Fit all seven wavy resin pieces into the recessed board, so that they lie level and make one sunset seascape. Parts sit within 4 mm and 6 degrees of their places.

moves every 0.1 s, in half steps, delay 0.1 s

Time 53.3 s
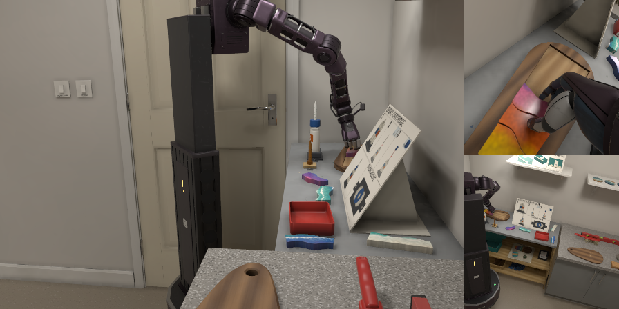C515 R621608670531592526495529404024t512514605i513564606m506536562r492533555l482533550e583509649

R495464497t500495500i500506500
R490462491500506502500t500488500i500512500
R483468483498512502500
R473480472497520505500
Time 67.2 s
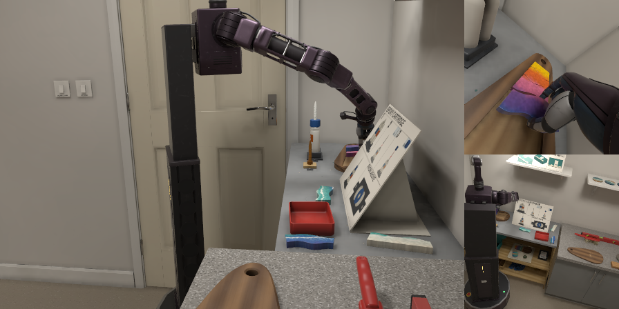C515 R620601655499600500533500595023t512514605i513562605m506537553r492535548l482534543e569521601

R498500502
R498516502
R498532502500502500500
R496538503
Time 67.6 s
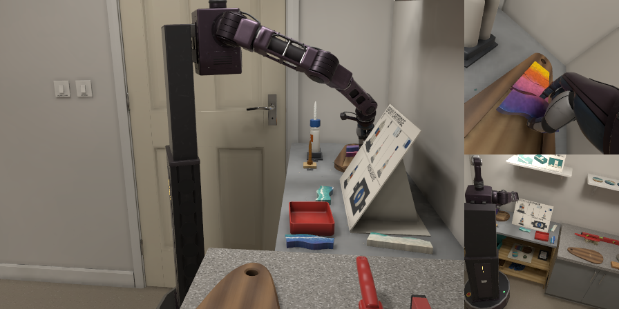C515 R620602655500600500532500595023t512514605i513562605m506537553r492535548l482534543e569522601

R496534503
R496526503
R498516500t500511498i501490498r500501500l500501499
Rt500504500i500496500l500501500
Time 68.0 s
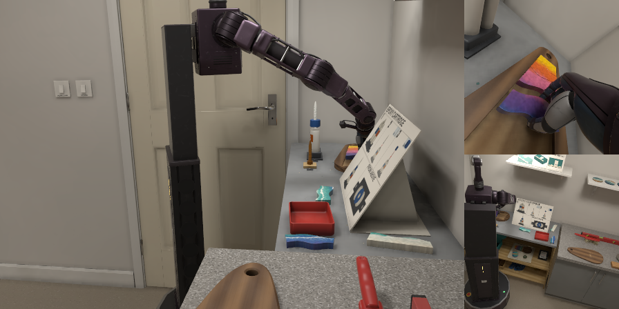C515 R620610656499600500533500594023t512514605i513562605m506537553r492535548l482534543e566529608

R498502500t500499500i500501500r500499500l500500501
Rt500497500i500503500r500499500l500499500
Rt500495500i500505500l500499500
Rt500493500i500507500m500499504r500500503l500500501
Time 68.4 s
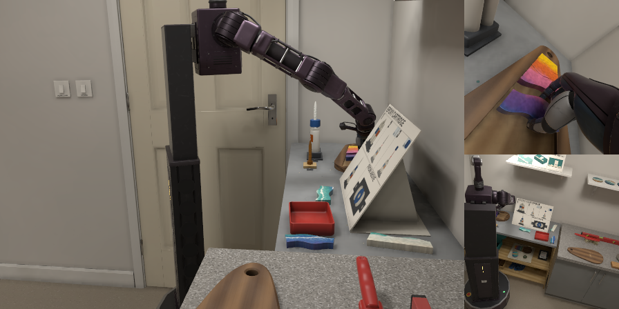C515 R620611656500600500533500594027t512511605i513565606m506537553r492534548l481534543e566529608

Rt500497500i500505500m500500505l501499505
Rm500500505r500501504
R498498502502500498500m500500505r500500504l500500502
R498494500511500496500r500499504l500500501
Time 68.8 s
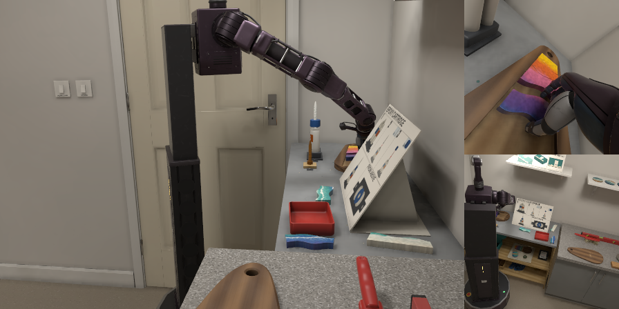C515 R620611656500600500533500594034t512507605i513571606m506537558r492534551l482533547e566529608

R496490499523500492500m500500503l500500501
R495490497531500489500
R498490498529500489500r500500501l500500501
R499494508519500493500l500500501
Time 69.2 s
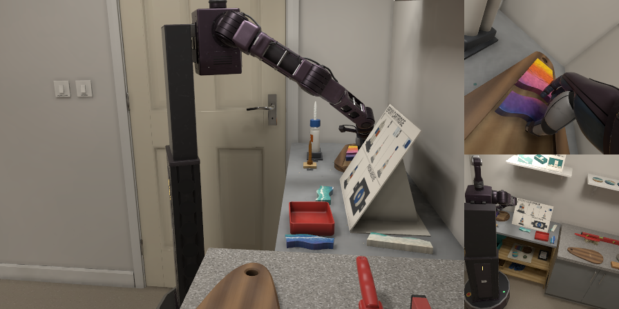C515 R620609656506599516533483593034t512508605i513571606m506537562r492533555l482533549e562534602

R501496518
R502498524
R502500522l501500501
R501500518
